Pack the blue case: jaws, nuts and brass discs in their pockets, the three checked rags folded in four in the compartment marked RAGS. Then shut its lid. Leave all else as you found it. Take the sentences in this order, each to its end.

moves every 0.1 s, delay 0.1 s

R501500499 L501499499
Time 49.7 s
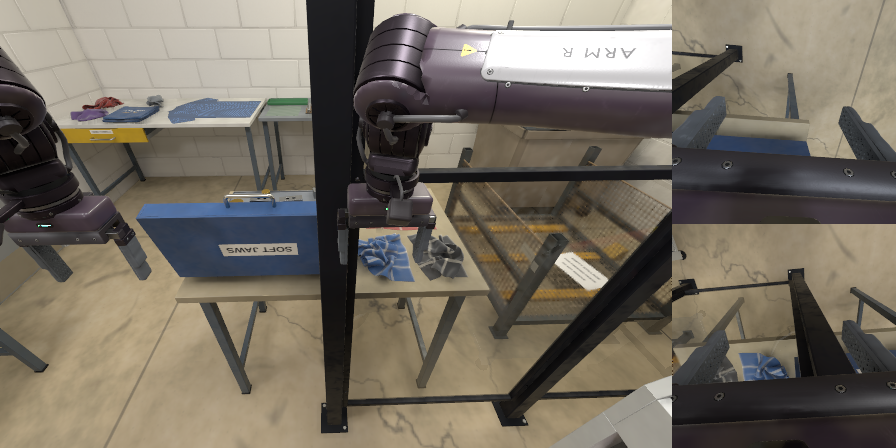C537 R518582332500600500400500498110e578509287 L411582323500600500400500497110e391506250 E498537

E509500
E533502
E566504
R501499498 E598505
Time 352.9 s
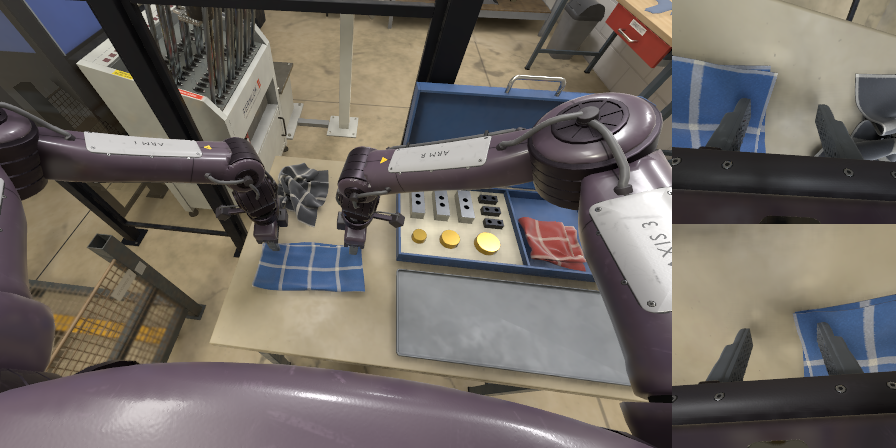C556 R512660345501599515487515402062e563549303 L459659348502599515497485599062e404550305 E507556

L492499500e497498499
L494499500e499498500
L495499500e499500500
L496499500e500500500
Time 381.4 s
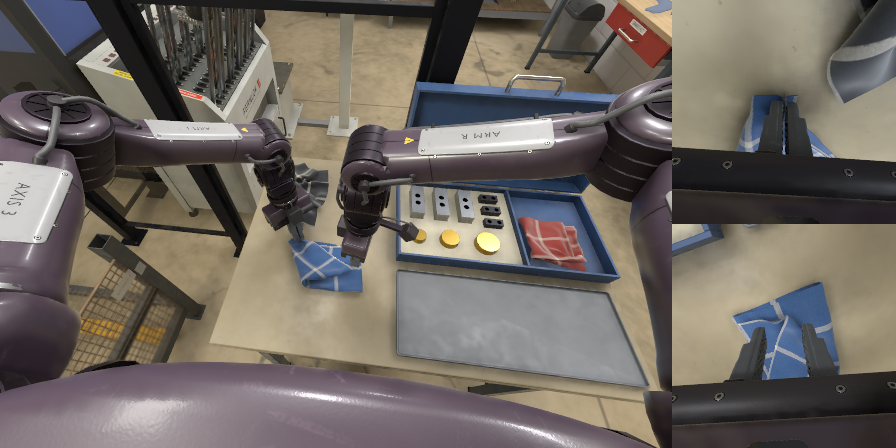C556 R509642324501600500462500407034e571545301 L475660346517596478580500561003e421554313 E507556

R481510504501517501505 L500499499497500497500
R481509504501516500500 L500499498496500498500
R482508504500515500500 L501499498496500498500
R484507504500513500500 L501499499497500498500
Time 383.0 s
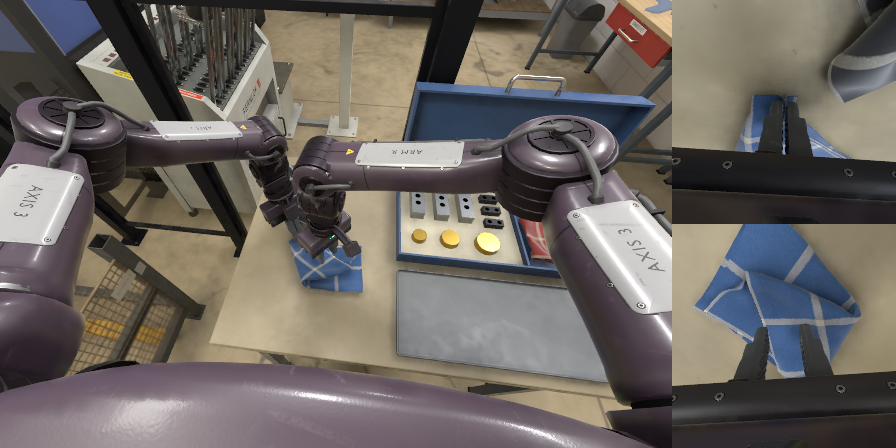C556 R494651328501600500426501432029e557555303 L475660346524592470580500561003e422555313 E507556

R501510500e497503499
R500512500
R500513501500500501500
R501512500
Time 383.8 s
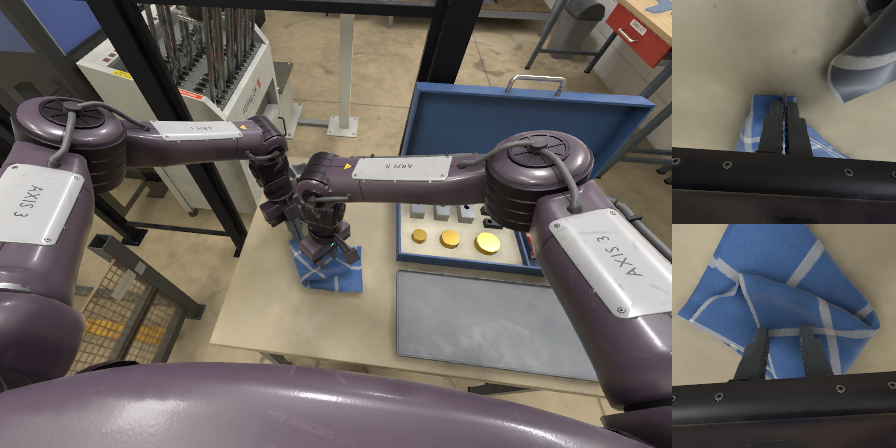C556 R493660329500600500426500432029e555559302 L475660346524592470580500561003e422555313 E507556

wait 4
R502499499
hold
hold
hold
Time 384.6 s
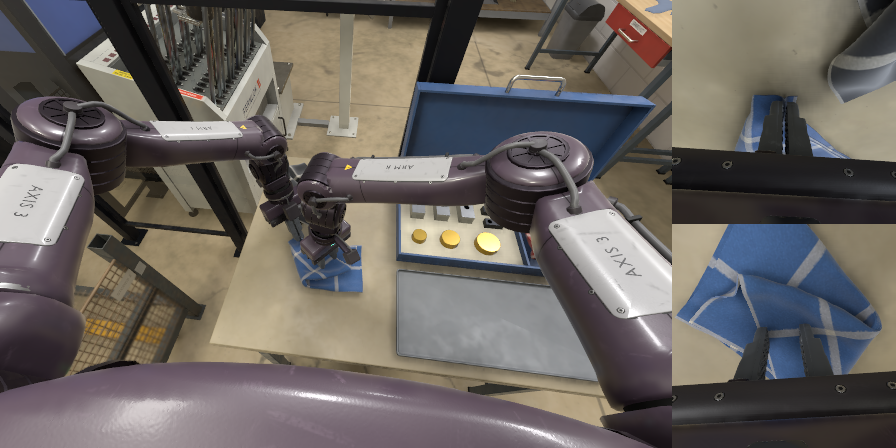C556 R494660329500600500426500432029e555559302 L475660346524592470580500561003e422555313 E507556

R501500498
R501501498
R501502499
R501502499
R501502499
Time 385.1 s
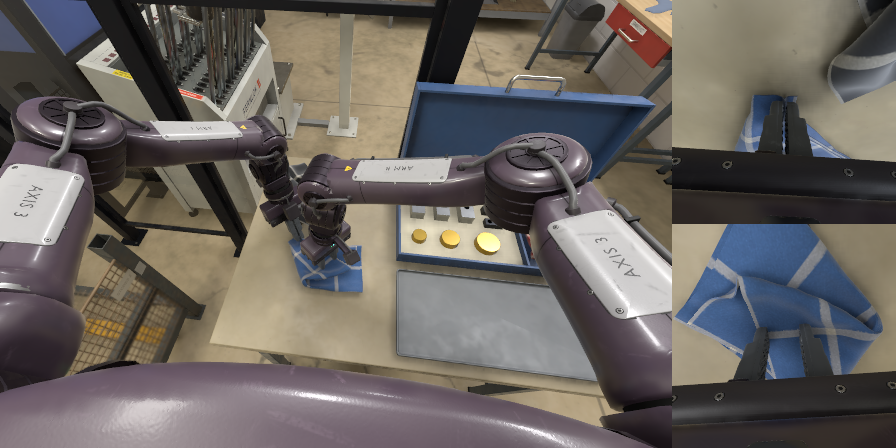C556 R494661329500600500426500432029e555560302 L475660346524592470580500561003e422555313 E507556

R501502499
R501501498500500500490
R501501499500500500490
R501501499500500500490
R501501498500500500490 L501499499
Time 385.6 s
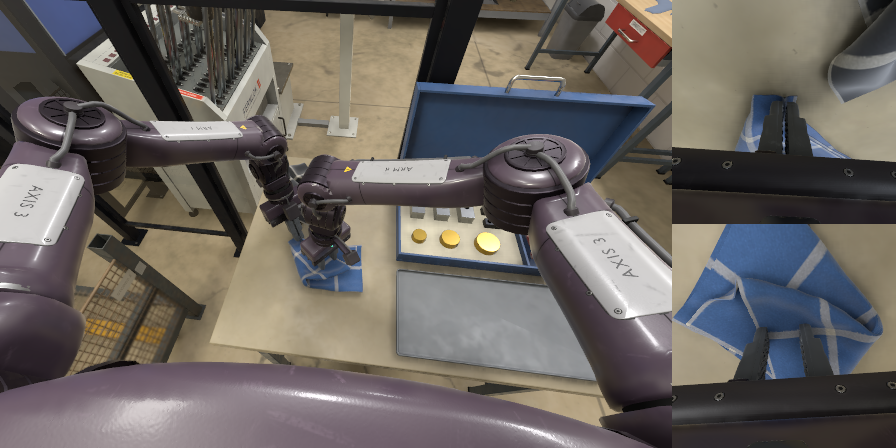C556 R494661329500600500427500432019e555560302 L475660347524592470580500561003e422555313 E507556

R501501498500500500490
R501501498500500500490
R501501498500500500491
R501502498500500500495
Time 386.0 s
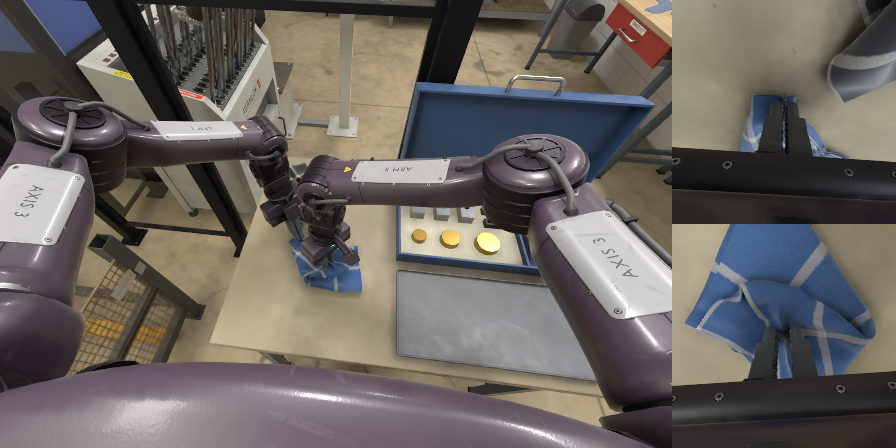C556 R494661329500600500427500432009e555560302 L475660347524592470580500561003e422555313 E507556

R501501499500500500495
R501501498500500500495
hold
hold
hold
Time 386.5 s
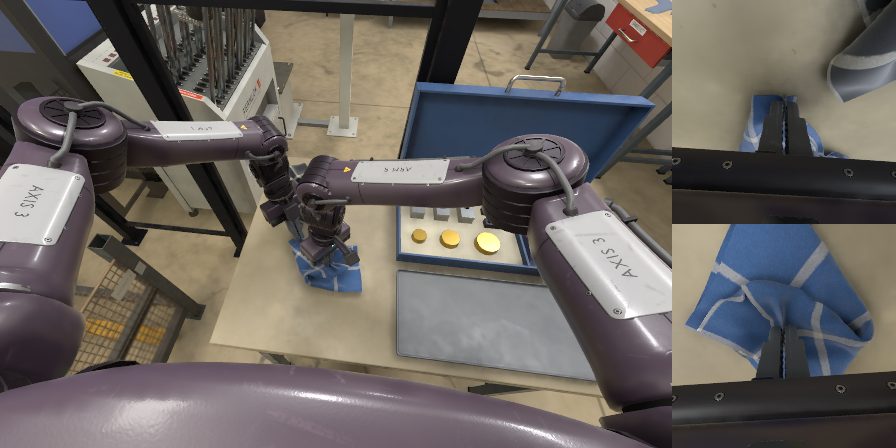C556 R494661330500600500427500432002e555560302 L475660347524592470580500561003e422555313 E507556

hold
hold
hold
R501502499
hold
R501501498
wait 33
R502500498 L502498498
R503499497500501501500 L504497498500501500500
R504496496500503501500 L506494499500503500500
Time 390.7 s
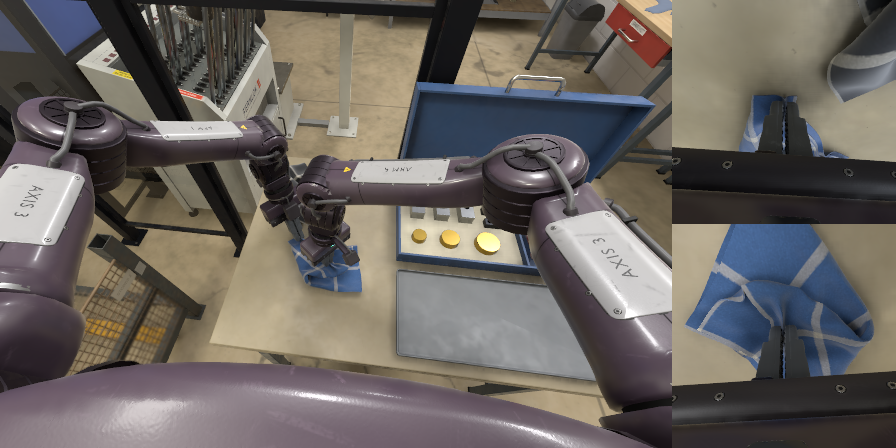C556 R494661329500600500427500432002e556560302 L475660346524592469580500561003e423555313 E507556

R505493495501503501500 L508492499500504501500
R506490494502504502500 L511491498501504501500
R507490491501505502500 L514491497501505501500
R508492491501508501500 L514493496501507501500
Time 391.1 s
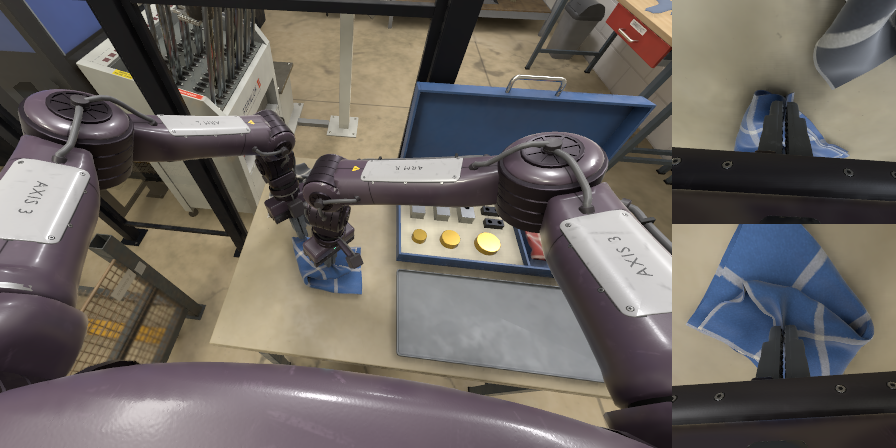C556 R496658327498600502423500436002e562559302 L479657346521593469583500556003e427553314 E507556

R506494491501510501500 L513495496501509501500
R506496491501511501500 L513496497502510501500
R507497490502511501500 L514497496502510500500
R507497490502511501500 L515497495502510500500
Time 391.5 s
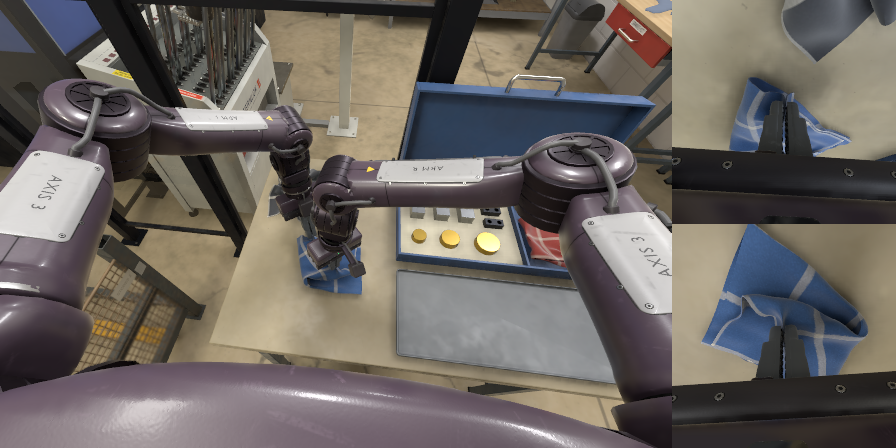C556 R498656323497600504414500449002e567559301 L485655345515594468590500543003e433551316 E507556

R506497489501510501500 L515497495502510501500
R506499489501510501500 L515499495502510501500
R506500489502511500500 L515500494501510501500
R505501489501511500500 L514501493501510500500
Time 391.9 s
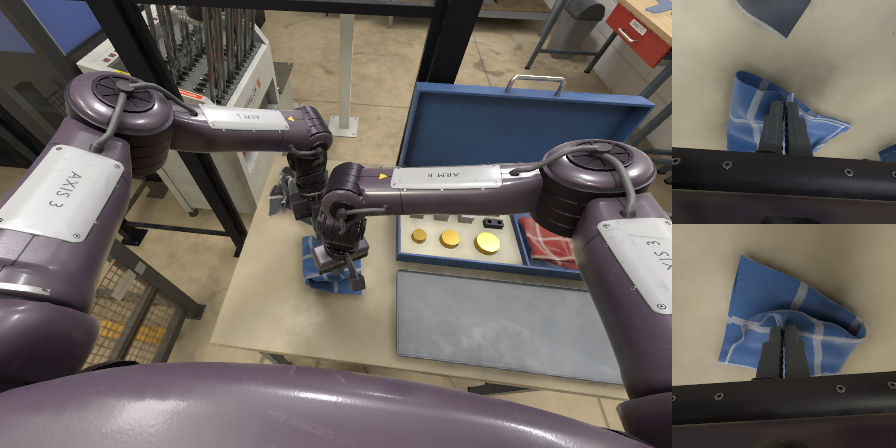C556 R501655319496600507407499464002e571561300 L491654344509594469596500529003e441550317 E507556

R504502489501511500500e504502499 L514502493502509500500
R504502489501511500500 L514503492502509500500
R503502489501510500500 L514503492502509500500
R503503489501509500500 L512504492502508500500
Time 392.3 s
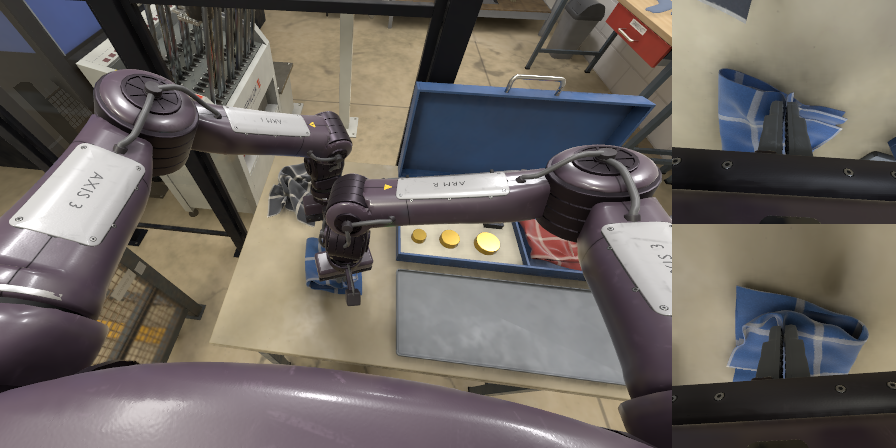C556 R503656315498600509402500480002e573562300 L498656341505595470599500515003e447550316 E507556

R503503491501508501500 L510503493502507501500
R502502492501507501500 L509502494501506500500
R501501494501505500500 L508501496501505500500
R501501495501503500500 L504501497501503500500
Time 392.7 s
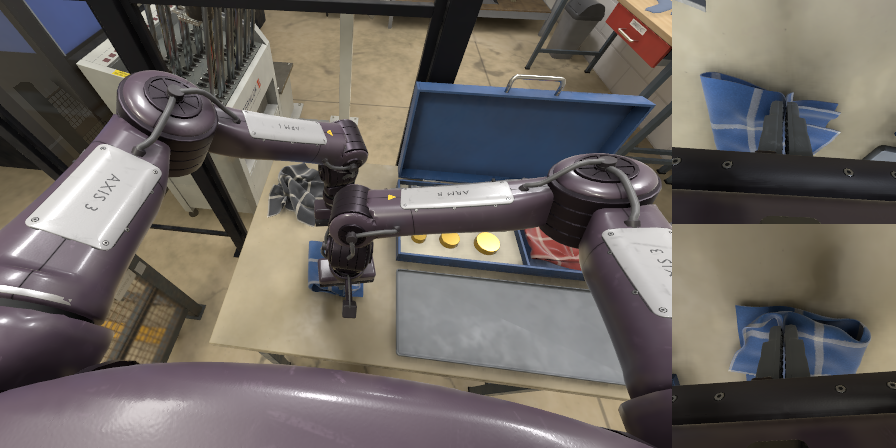C556 R504657311498599511400499491002e573564299 L502657339502596471600500505003e452551316 E507556

R501501496500502500500 L502500497501502500500
hold
hold
L500499499
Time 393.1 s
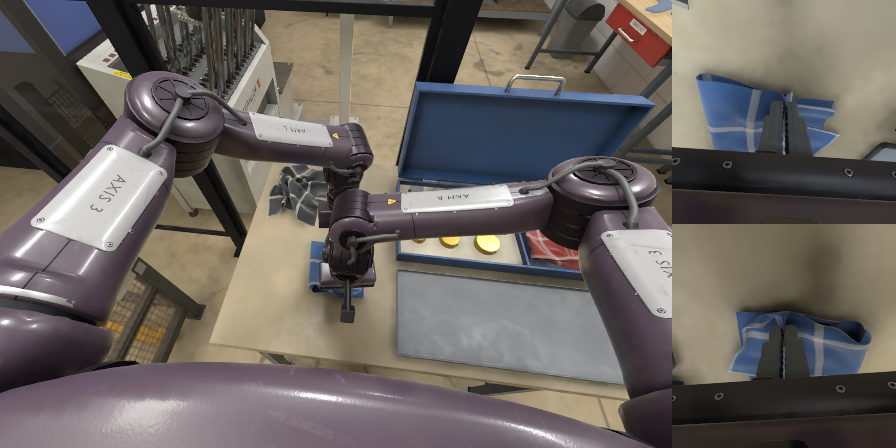C556 R504658311498599511400499494002e574565299 L503657338501596472600500502003e452550316 E507556

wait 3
R499500499
hold
hold
R499499498
hold
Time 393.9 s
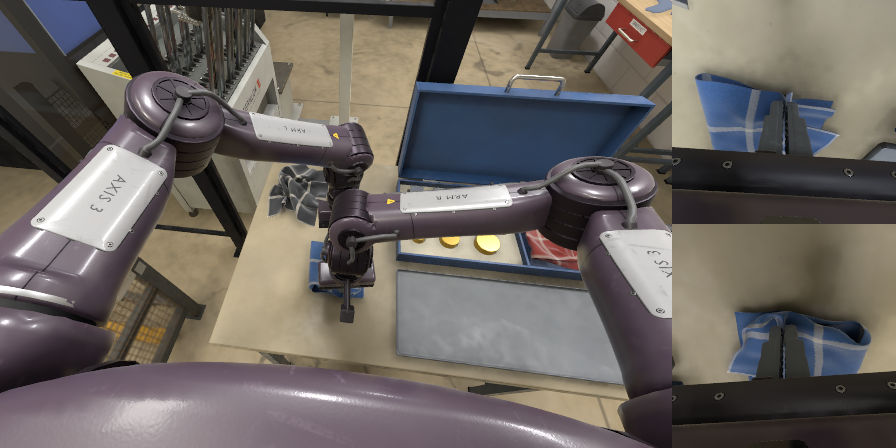C556 R504658311498599511400499494002e574565299 L503657338501596472600500502003e452550316 E507556

hold
L500499499500500500523
hold
hold
hold
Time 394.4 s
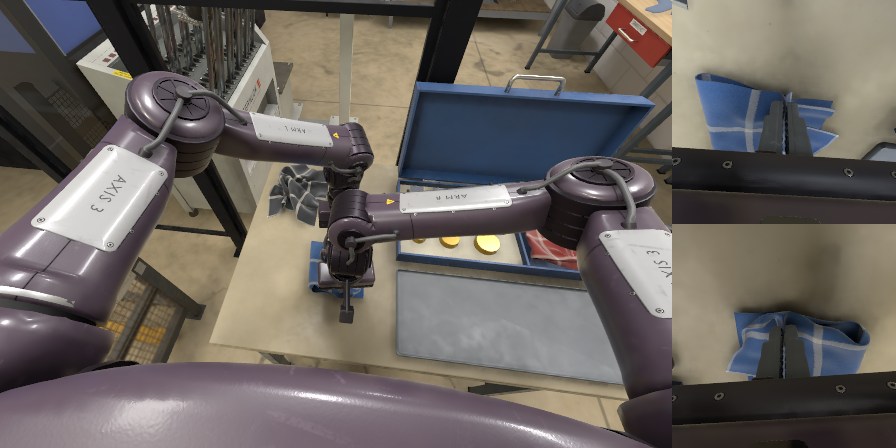C556 R504658310498599511400499494002e573565299 L503657338501596472600500502009e452551316 E507556

hold
hold
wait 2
R500499500502501500500
R500499500504500500500 L501498499
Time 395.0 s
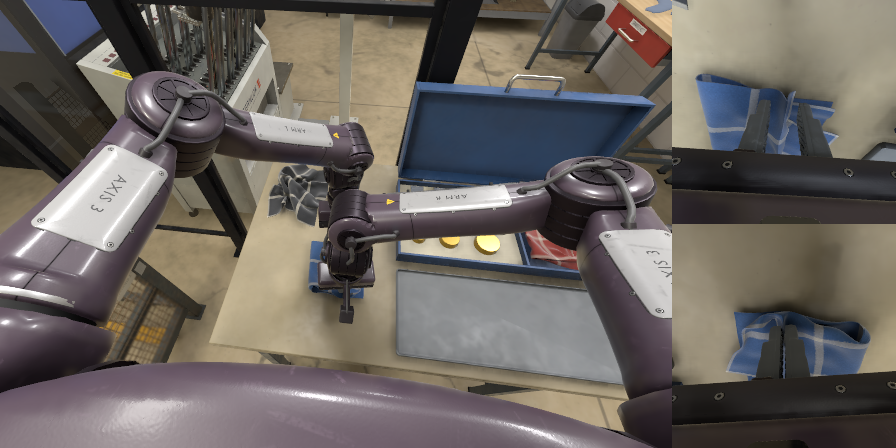C556 R504658310498599512400499494002e573565299 L503657338501596472600500502026e452551316 E507556

R500499499506500500500 L502497498501500500500
R501499498508500500500 L503495498502500500500
R500499498511499500500e503510497 L504493498502501500500
R500498499514499500500e507525492 L506491497503501500505
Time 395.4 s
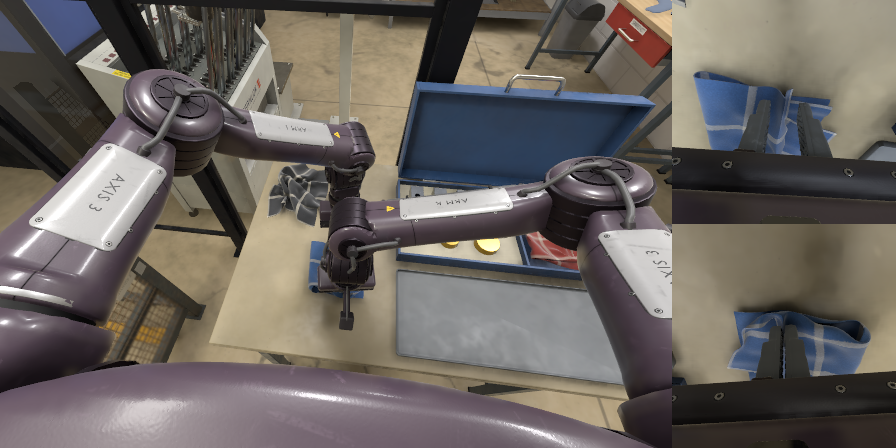C556 R504658310498597522400500494002e574567299 L504656338501596474600500502026e452549316 E507556

R500498499515499501500e509532488 L508490496505501500500
R500499498516499501500e508530487 L509488495506501500500e501489498
R500499498516499501500e506524489 L510488493506501500500
R500499498515499501500e505516492 L510490492507501500500
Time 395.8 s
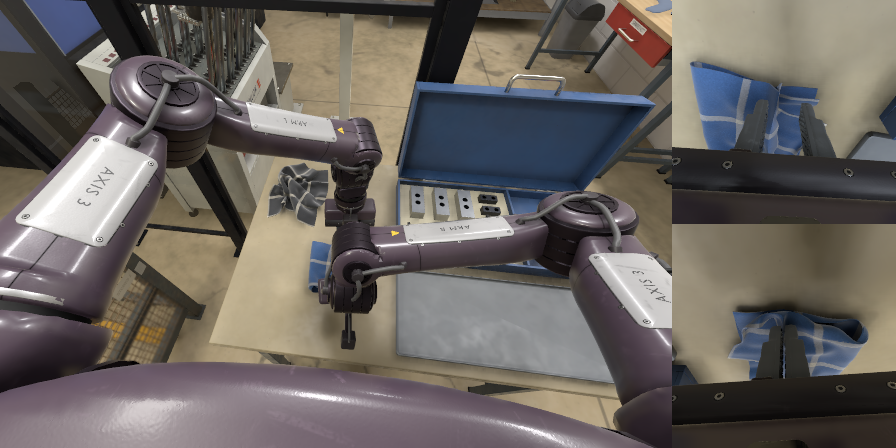C556 R503658310497590544400500492002e577579294 L508652337500598481600500500031e452545316 E507556

R500500499512499501500 L510497487507502500500
R499499498508500501500e502506496 L511502483507503500500
R499499498506500500500e502508496 L510504482507503500500
R500499498505500500500 L508503484506503499503
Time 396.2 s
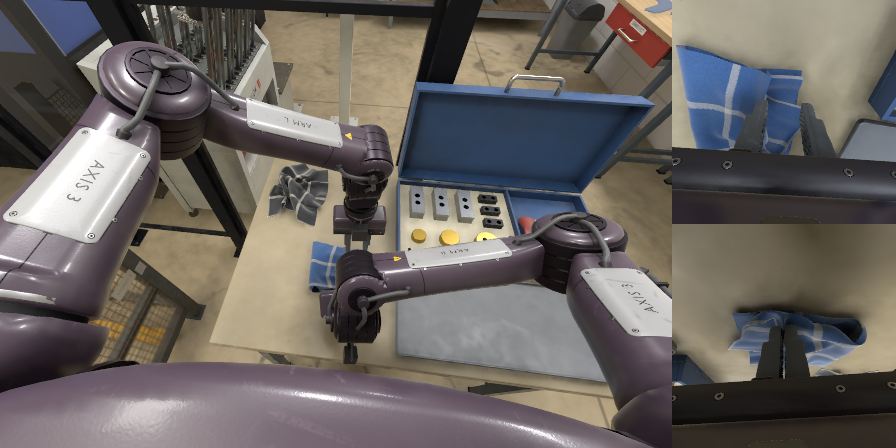C556 R504657310495582557400500491002e578584291 L513651331500600492600500496031e452543316 E507556

R500499499504500500500e504504496 L507503487505503499500
R499499499503500500500e505505495 L505503490504502500500
R499499498503500500500e505504498 L503502492
R500499498e504501498 L501501495501501500503
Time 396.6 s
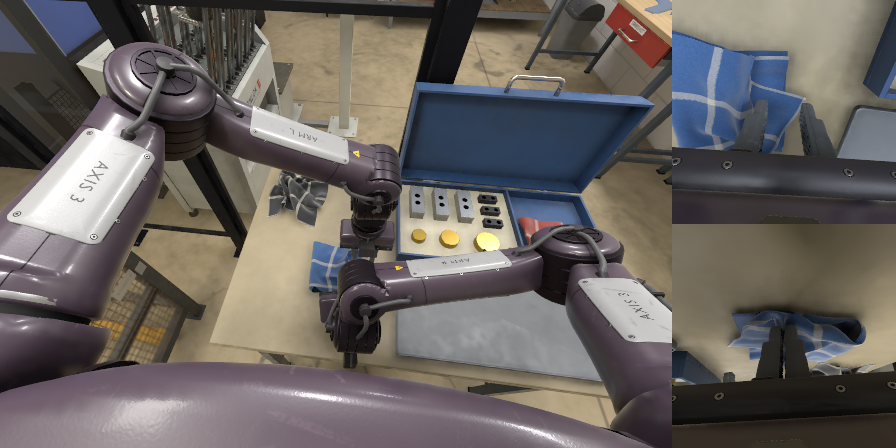C556 R504658310495578562400500491002e579587289 L516653326500600499600500493033e454544316 E507556

Re503499500 L500500498501501500494
L500499499501500500500
R499499499
L500499499500500500505
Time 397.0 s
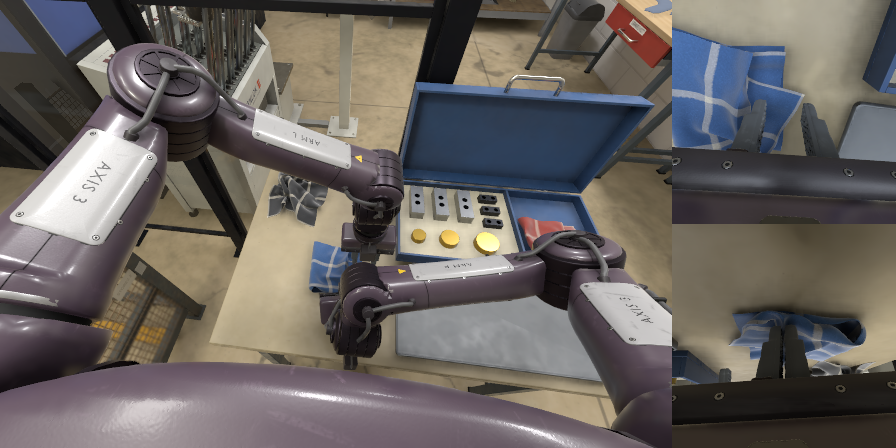C556 R504658310495578563400501491002e580587289 L516653325500600500600500492028e454544316 E507556

hold
hold
L499501498
L499503498500500501500
L498506498500500502500
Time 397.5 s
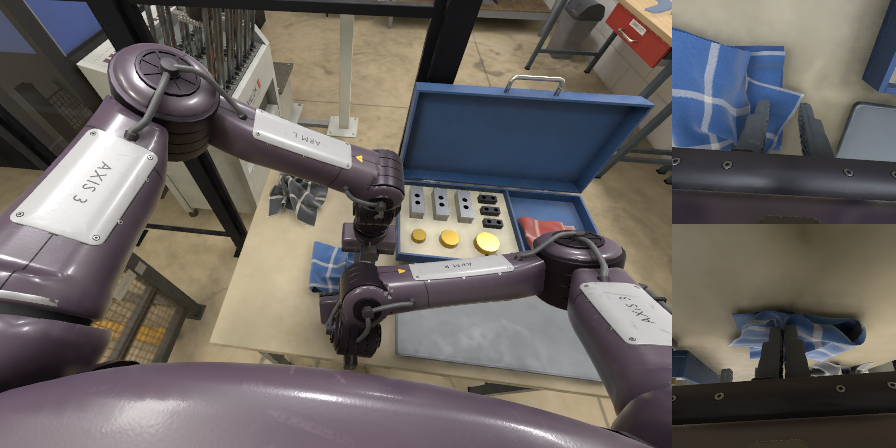C556 R504658310495578563400501491002e580587289 L516653325500600500600500492028e454544316 E507556

L498508498501500502500
L498510497501500502500
L498511497500500503500
L499510497500500503500
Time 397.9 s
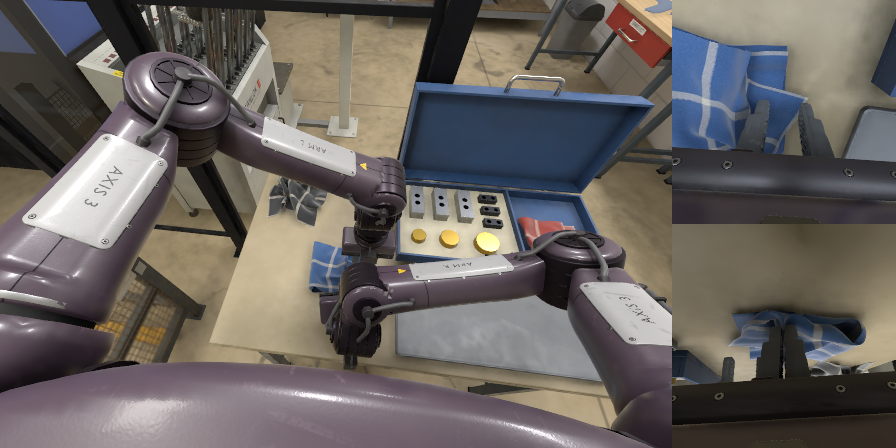C556 R504658310495578563400501491002e579587289 L515657324496600500600504492028e458547315 E507556

L499507498501500502500
L499505498
L499503498
L499501499
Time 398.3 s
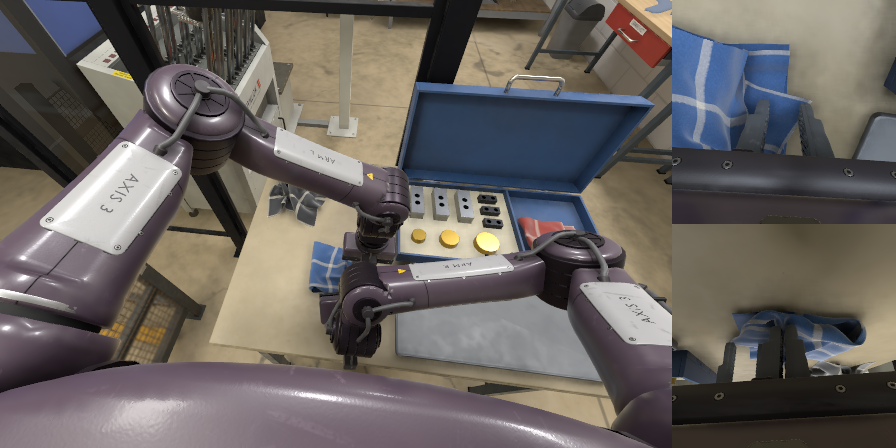C556 R504658310495578563400501491002e579587289 L515661324494600501599506492028e459549315 E507556

hold
L499499499500499501500
L500499499
L500499499500500500500
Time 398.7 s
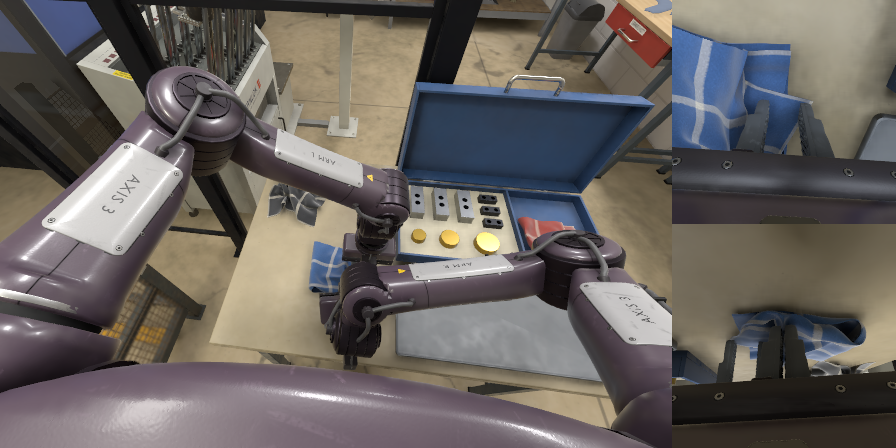C556 R504658310495578563400501491002e580587289 L515661324493600501599507493028e460549315 E507556

hold
L499501499
L500502499
L500501499
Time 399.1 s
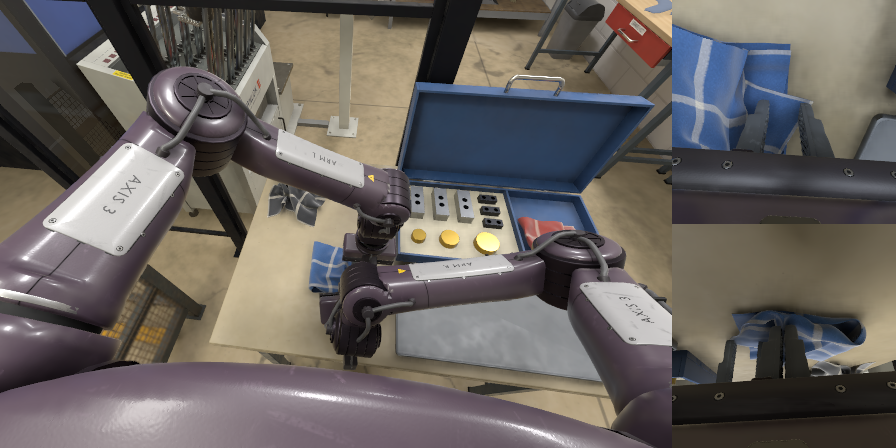C556 R504658310495578563400501491002e579587289 L515661324493600501599507493028e460549315 E507556

hold
L499501499
L499501499500500500490
L499501499500500500490
L499501499500500500490
hold
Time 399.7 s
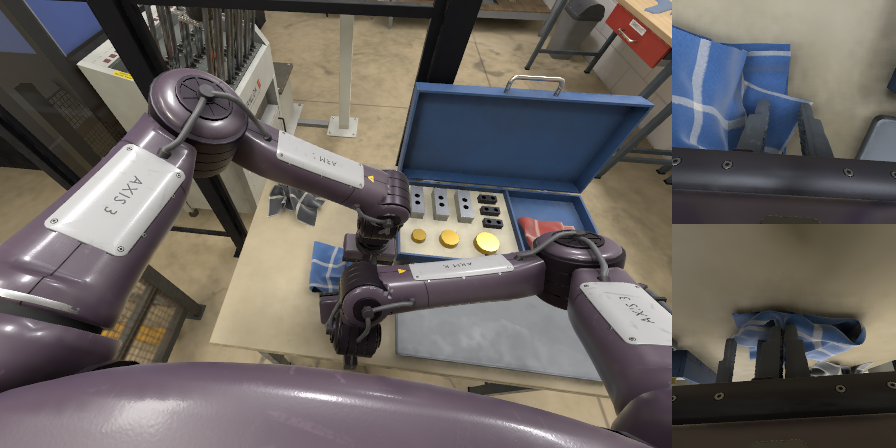C556 R504658310495578563400501491002e579587289 L515662324493600501600507493018e460549315 E507556

L499501499500500500491
L499501499500500500491
L499501499500500500491
L499502499500500500492
L499502499500500500495
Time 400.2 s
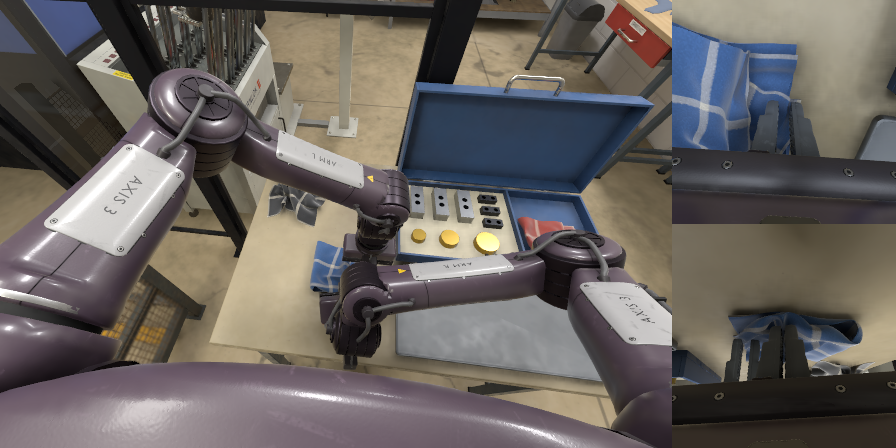C556 R504658310495578563400501491002e579587289 L515662324493600501600507493010e460549315 E507556

L499501499500500500495
L499501499500500500495
hold
L498501499
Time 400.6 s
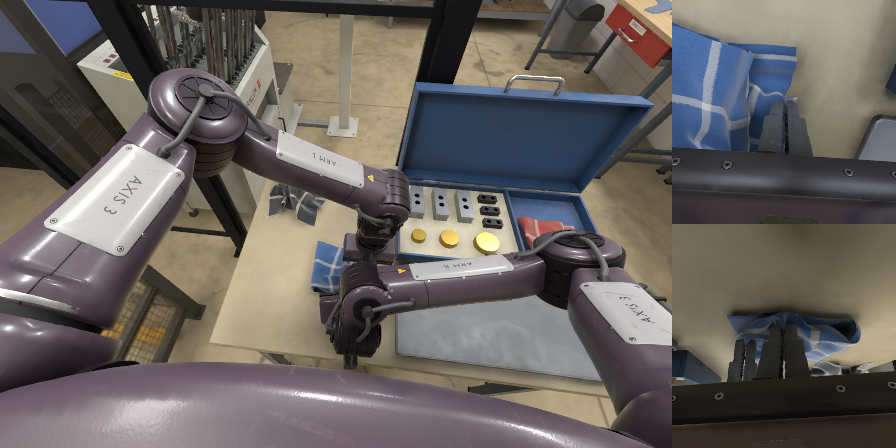C556 R504658310495578563400501491002e579587289 L515661324494600501600506493003e460549315 E507556

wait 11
L498502499
hold
hold
hold
hold
L498501499
hold
hold
L499502499
hold
hold
L499501499
hold
hold
hold
L498502499
hold
hold
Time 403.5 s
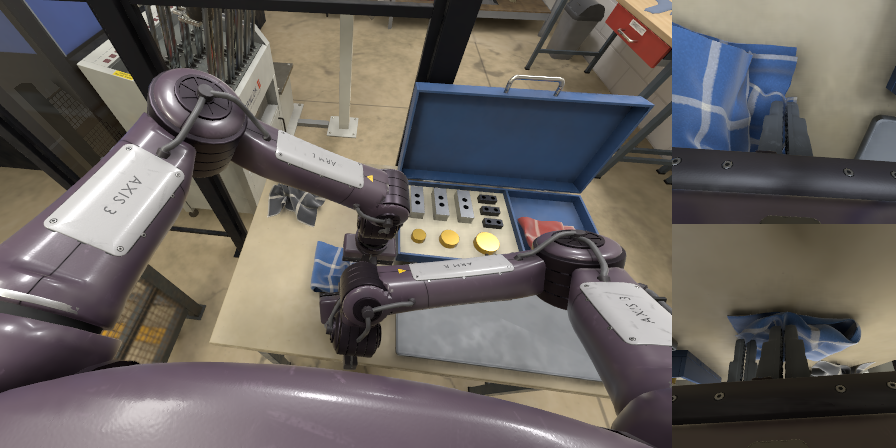C556 R504658310495578563400501491002e579587289 L515661324493600501600507493003e460549315 E507556

L499501499
hold
L499502499
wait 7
Re502501499 L498500499
R499499498499500500500 L498499500
R500498498497500500500e506504495 L499497501500500499500
R500498497496500500500e507506493 L499494503500500498500
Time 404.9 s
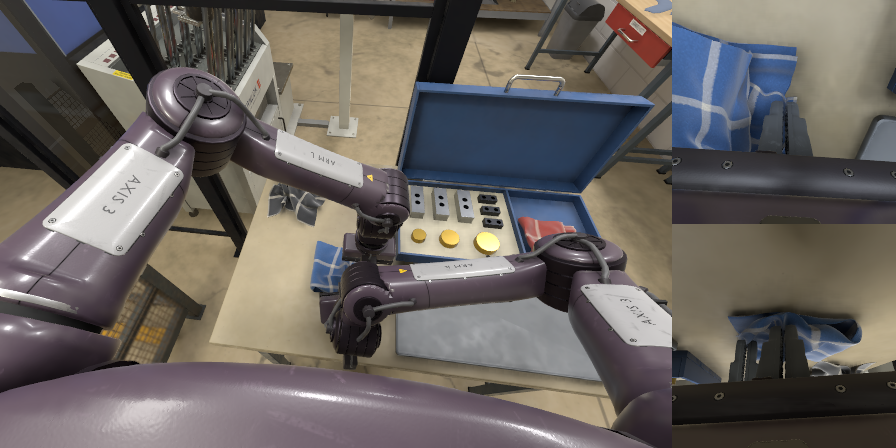C556 R504657310495579562400500491002e581589287 L515661324493600501600507493003e459549315 E507556

R500498496495500500500e506509491 L498494505499500498500
R500498496494500500500e504512490 L498495507498499499500
R501499496494500500500e502512490 L498497509498498499500
R501500496493500499500e499508495 L498498509497498499500
